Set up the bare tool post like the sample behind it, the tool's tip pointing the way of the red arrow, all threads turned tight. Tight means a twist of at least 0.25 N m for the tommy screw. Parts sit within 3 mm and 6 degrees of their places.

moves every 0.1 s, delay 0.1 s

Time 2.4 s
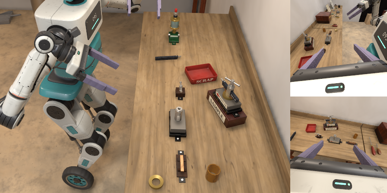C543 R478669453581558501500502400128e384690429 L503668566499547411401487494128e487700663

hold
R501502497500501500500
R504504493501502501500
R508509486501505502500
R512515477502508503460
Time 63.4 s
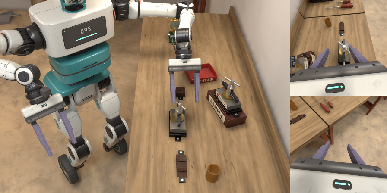C543 R434702401535581453420500440075e338635450 L545711465504577436400500494085e553670583

L522500508
L522500501
L520500492
L516501484
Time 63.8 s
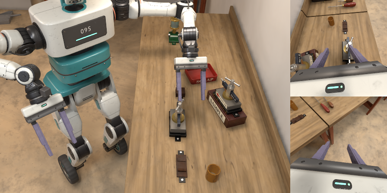C543 R434702401535581453420500440075e338635450 L555711466503577436400500495084e553671584

L509501480
L501501478
L492502480
L485502483
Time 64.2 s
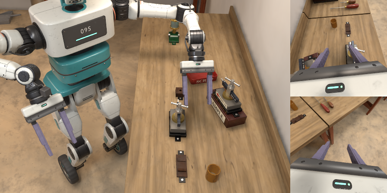C543 R434702401535581453420500440075e338635450 L556710459503577436400500495084e553671575

L480502490
L477501497
L478500506
L482500512
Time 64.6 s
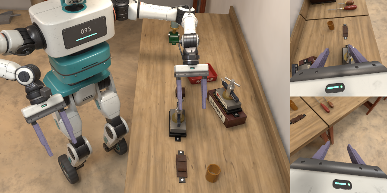C543 R434702401535581453420500440075e338635450 L548711456504577436400500494084e553671574

L489498509
L495496504502500500500
L498492501505501501500
L497489501508502501511
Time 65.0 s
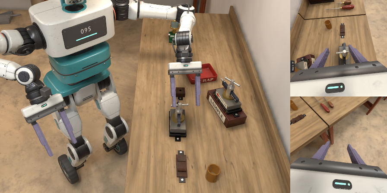C543 R434702401535581453420500440075e338635450 L545710460505578438400501494084e553670574

L497491502512502501500
L497496503515502500500
L497498502516502500500
L495498503516501500500
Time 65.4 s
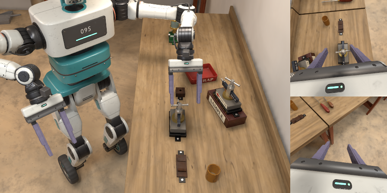C543 R434702401535581453420500440075e338635450 L543707460502588453400501497095e551665563

L494499503516501500500
L494500502516502501500
L494501502516502501500
L495501503515502500500
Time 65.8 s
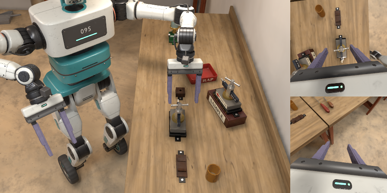C543 R434702401535581453420500440075e338635450 L541707461500597476400500500095e546660549

L495501503514502500500
L496502502513501500500
L497502502510501500500
L499502502506501500500
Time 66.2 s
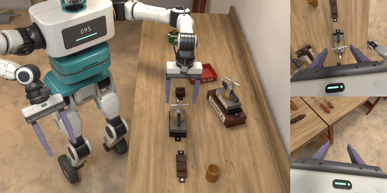C543 R434702401535581453420500440075e338635450 L539708463500600496400500502095e540657538

hold
L500500500501500499500
hold
L500500499500500500500
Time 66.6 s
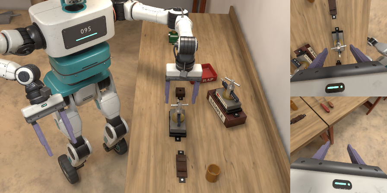C543 R434702401535581453420500440075e338635450 L539708463500600500400500503095e539656536

hold
L500500500
hold
L500503500
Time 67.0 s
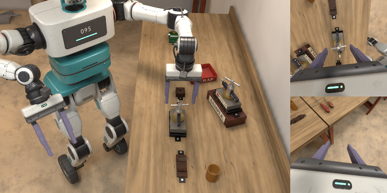C543 R434702401535581453420500440075e338635450 L538708463500600500400500503095e539656536

L501508500
L501513500
L500515500
L500513500
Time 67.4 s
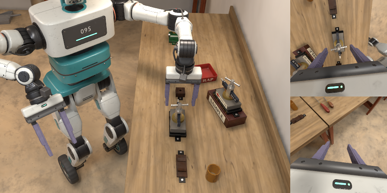C543 R434702401535581453420500440075e338635450 L539713463500600500400500503095e540659537

L500509500
hold
hold
L500500500500500500460
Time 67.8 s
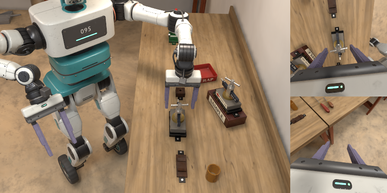C543 R434702401535581453420500440075e338635450 L539715463500600500400500503095e540660537

L500500500500500500460
L500500500500500500460
hold
L500500500500500500460
L500500500500500500460
L500500500500503500490
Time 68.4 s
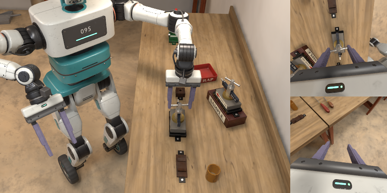C543 R434702401535581453420500440075e338635450 L539715463500600500400500503072e540660537

L500500500500519500490
L500500500500537500490
L500500500500545500500
L500500500500547500500
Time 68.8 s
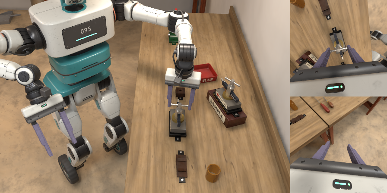C543 R434702401535581453420500440075e338635450 L539715463500600500408500539072e540660537

L500500500500547500500
L500500500500547500500
L500500500500547500500
L500500500500544500500
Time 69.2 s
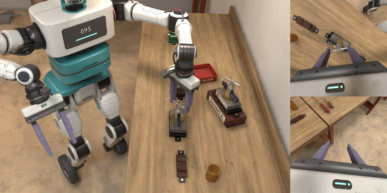C543 R434702401535581453420500440075e338635450 L539715463500600500455500589072e540660537

L500500500500528500500
hold
hold
hold
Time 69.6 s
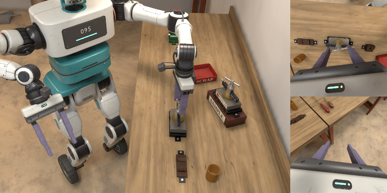C543 R434702401535581453420500440075e338635450 L539715463500600500485500599072e540660537

L500500500500521500500
L500500500500538500500
L500500500500529500500
L500500500500512500500
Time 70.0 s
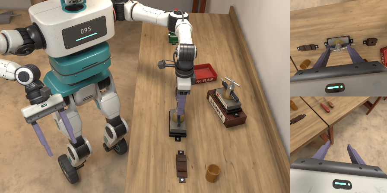C543 R434702401535581453420500440075e338635450 L539715463500600500518500598072e540660537

hold
hold
L500500500500500500525
hold
hold
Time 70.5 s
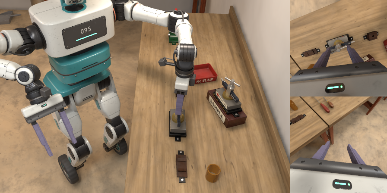C543 R434702401535581453420500440075e338635450 L539715463500600500523500597070e540660537

hold
hold
hold
hold
L500497500
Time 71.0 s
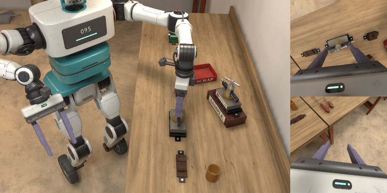C543 R434702401535581453420500440075e338635450 L539715463500600500523500597095e540660537

L500493500
L500486502
L499481504
L499478510
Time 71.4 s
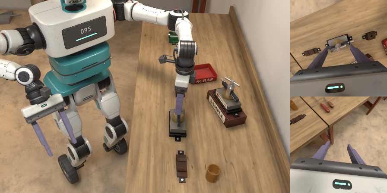C543 R434702401535581453420500440075e338635450 L539710464500600500523500597095e540657538

L500479518
L500482527
L500487534e514488531
L499492538e514487537
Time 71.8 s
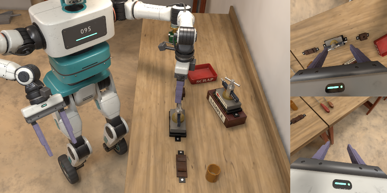C543 R434702401535581453420500440075e338635450 L539702474500600499523501597095e545654547

L499494539e513494537
L499497534e510500531
L500498528
L499499519
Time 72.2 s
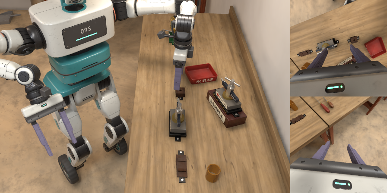C543 R434702401535581453420500440075e338635450 L539700489500600499523501597095e550652562

L499499511
hold
hold
hold
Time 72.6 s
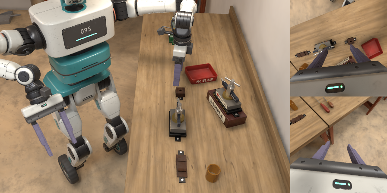C543 R434702401535581453420500440075e338635450 L538700492500600500522500597095e550652564

L500500499500498500500
L500501497500496500500
L501501494500492500500
L501502491500489500460
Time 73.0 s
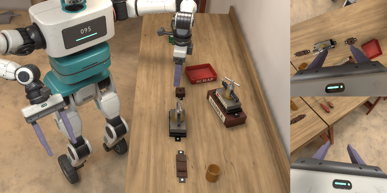C543 R434702401535581453420500440075e338635450 L539700491500600500516500599095e550652563

L500502488500486500460
L500502487500484500460
L500502487500483500460
L500503487500483500480
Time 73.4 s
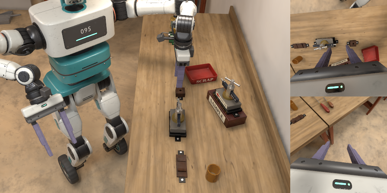C543 R434702401535581453420500440075e338635450 L539701486500600500493500600055e549652558

L500503486500483500500
L501502486500483500500
L500502486500484499500
L500502487500484499500
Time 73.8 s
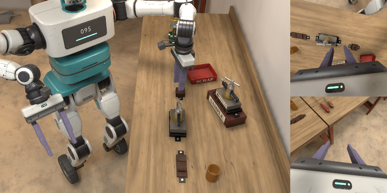C543 R434702401535581453420500440075e338635450 L539702480500600500468500595042e547652552

L500503487500484500500
L501503487499484500500
L501503487499484500500
L500503487500484500500
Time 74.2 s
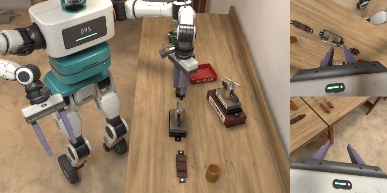C543 R434702401535581453420500440075e338635450 L539703474500600500446500584042e544652547

L500503487500484500500
L500503487500484500500
L500504487500483500500
L500504487500483499500
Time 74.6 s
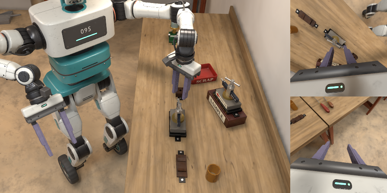C543 R434702401535581453420500440075e338635450 L539705467500600501424499565042e542652541

L500505488500484499500
L501506490499485500500
L501510492499487500500
L500513494500490500500
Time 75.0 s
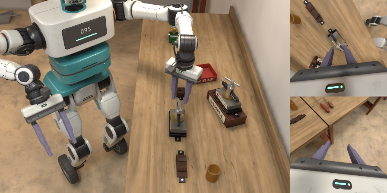C543 R434702401535581453420500440075e338635450 L539709463500600500412500548042e539653538

L499515496500494500500
L500515499
L501512500
L501508500500503500500
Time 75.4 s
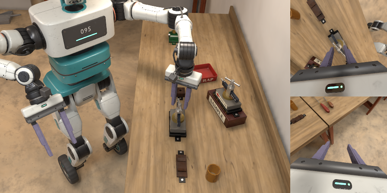C543 R434702401535581453420500440075e338635450 L539714463500600500410500545042e540656537

L500504500500516500500
L499502500500531500500
L500500500500538500500
L500500500500536500500
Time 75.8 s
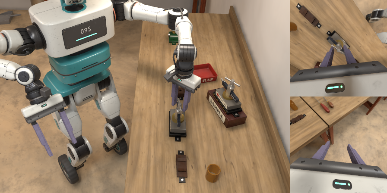C543 R434702401535581453420500440075e338635450 L539715463500600500433500575043e540657537

L500499500500523500500
L500499500500510500500
hold
hold
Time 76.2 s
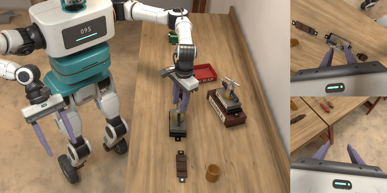C543 R434702401535581453420500440075e338635450 L539715463500600500449500586044e540657537

L500499500500491500500e500496502
L500499500500482500500
L500497500500487500500
L500494500
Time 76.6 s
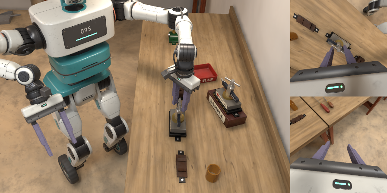C543 R434702401535581453420500440075e338635450 L539714463500600500435500576042e540656537

L500487501
L500481504500500500540
L499478510500500500540
L499478517500500500540
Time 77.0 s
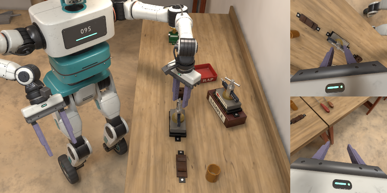C543 R434702401535581453420500440075e338635450 L538706466500600500435500576045e540652539

L500482526500500500540
L500487533500500500539
L499492538
L499495539
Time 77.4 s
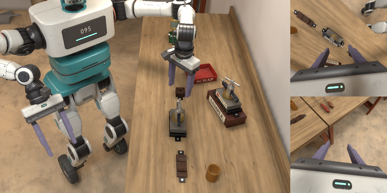C543 R434702401535581453420500440075e338635450 L539701478500600499435501576082e546650551

L499497535
L499498529
L500499520
L500500511
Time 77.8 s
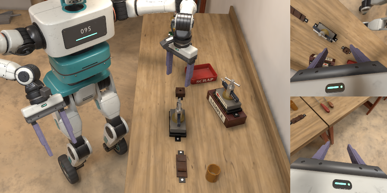C543 R434702401535581453420500440075e338635450 L539700491500600500435501576095e550651563

L500500504
L500500501
hold
hold
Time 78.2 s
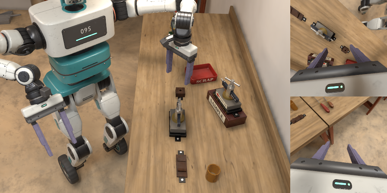C543 R434702401535581453420500440075e338635450 L539700492500600500435500576095e550651564

hold
hold
hold
hold
